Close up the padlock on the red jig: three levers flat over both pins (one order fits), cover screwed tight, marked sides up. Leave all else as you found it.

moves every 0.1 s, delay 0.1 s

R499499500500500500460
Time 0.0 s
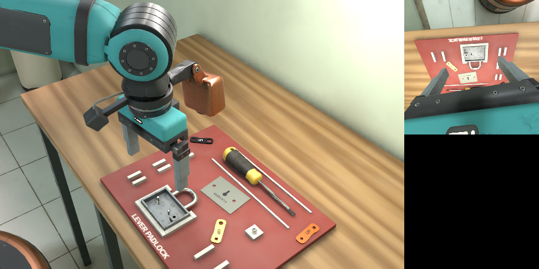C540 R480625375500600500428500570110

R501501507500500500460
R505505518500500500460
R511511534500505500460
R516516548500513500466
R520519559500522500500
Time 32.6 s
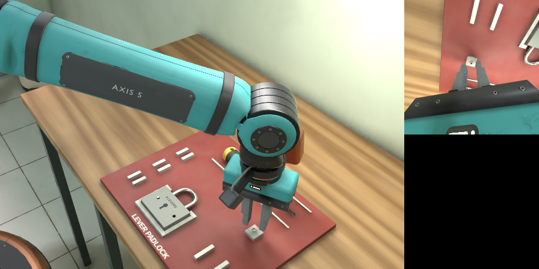C540 R522651366500600501409500542020

hold
hold
R499503500
R499507500
R499509500
R499507499
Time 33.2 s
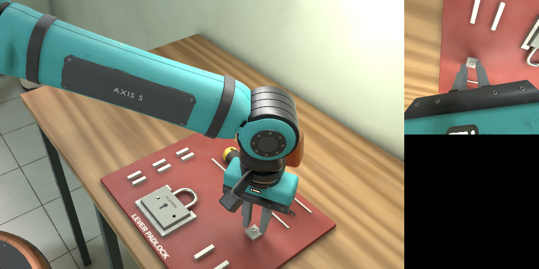C540 R522653366500600501409500542020

R498504500
hold
R498500500
R499499500500500500480
hold
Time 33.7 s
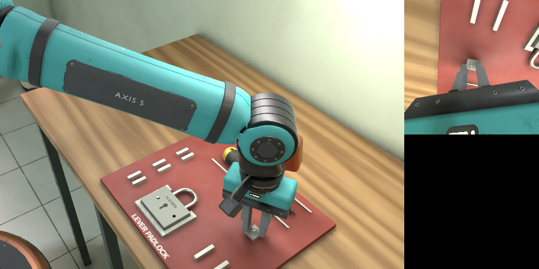C540 R522655366500600500409500542019

hold
hold
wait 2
R498493500
R497486500500498500500
R489476502500489500500
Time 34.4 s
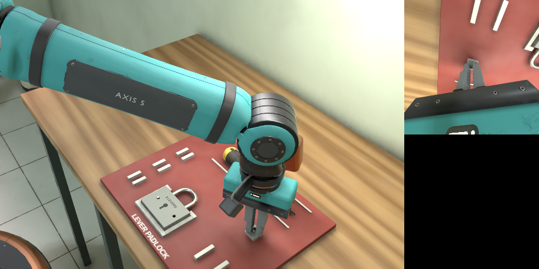C540 R522654366500600500409500542008

R479471504500478500500
R468475506500463500500
R460484508500451500500
R457492508500443500500
R458496509500440500500
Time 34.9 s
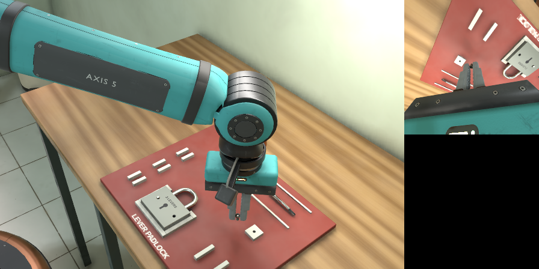C540 R511646368501600500400501495008

R459498508500439501500
R459498508499438501500
R457499508499439501500
R456500509500441500500
R459502508500449500500
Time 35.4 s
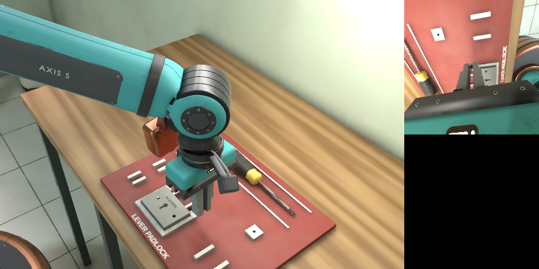C540 R495646371500600500436500423008

R464505507500459500500
R475508505500474501500
R485510503500486501500
R493508501
hold
